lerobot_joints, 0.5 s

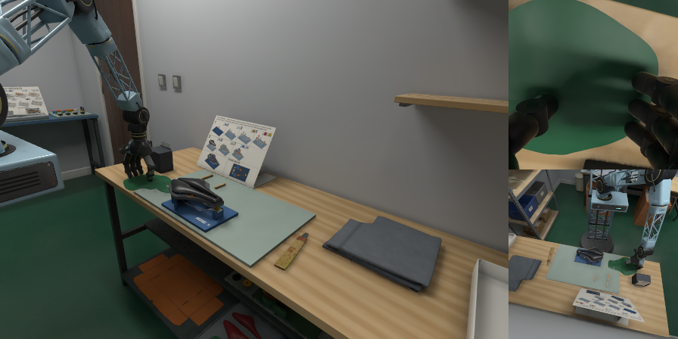R joints -35 54 -9 101 18 26 -79, 642 321 31, 0 1 -100, -4 100 1, 75, tips 0 -50 176, 30 48 178, 0 49 178, -30 49 178. Torso joints 583. Base. Camera -36 -726 514, 79 50 -36, 55 -84 4
{"j1.pos": -35.3, "j2.pos": 53.9, "j3.pos": -8.9, "j4.pos": 101.0, "j5.pos": 18.4, "j6.pos": 26.4, "j7.pos": -78.9, "grip.pos": 49, "thumb_x.pos": 0.0, "thumb_y.pos": -49.6, "thumb_z.pos": 175.9, "index_x.pos": 30.3, "index_y.pos": 48.1, "index_z.pos": 178.2, "middle_x.pos": 0.0, "middle_y.pos": 48.8, "middle_z.pos": 178.4, "ring_x.pos": -30.3, "ring_y.pos": 48.8, "ring_z.pos": 178.3, "t1.pos": 582.8, "forward.pos": 0.0, "left.pos": 0.0, "turn_left.pos": 0.0}

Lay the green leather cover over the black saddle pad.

{"j1.pos": -35.8, "j2.pos": 55.2, "j3.pos": -9.3, "j4.pos": 100.0, "j5.pos": 18.1, "j6.pos": 26.8, "j7.pos": -78.2, "grip.pos": 49, "thumb_x.pos": 0.0, "thumb_y.pos": -49.7, "thumb_z.pos": 175.9, "index_x.pos": 30.3, "index_y.pos": 48.0, "index_z.pos": 178.1, "middle_x.pos": 0.0, "middle_y.pos": 48.5, "middle_z.pos": 178.4, "ring_x.pos": -30.3, "ring_y.pos": 48.3, "ring_z.pos": 178.2, "t1.pos": 582.8, "forward.pos": 0.0, "left.pos": 0.0, "turn_left.pos": 0.0}
